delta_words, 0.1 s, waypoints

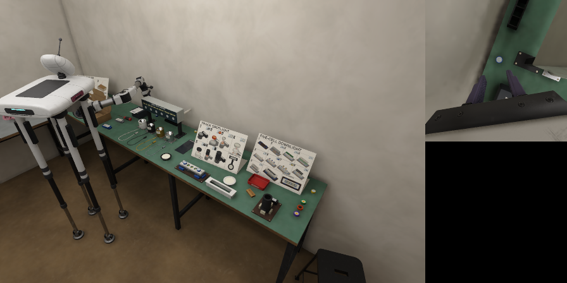R -626 1075 2267, 32 95 -3, -5 -1 -100, 44. Base. Camera 1247, 0 57 82, 100 0 0

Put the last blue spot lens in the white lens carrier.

R right 5 down 46 near 3 cw 2 tipright 2 B500500500
